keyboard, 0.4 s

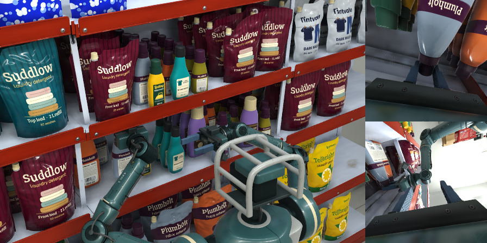R 31 876 1460, -83 0 -56, 56 0 -83, 70. L -221 846 1549, -50 0 87, -87 0 -50, 33. Base. Camera 2121, 0 47 88, 100 0 0

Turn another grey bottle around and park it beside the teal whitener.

L> d70 s46 e26 x32
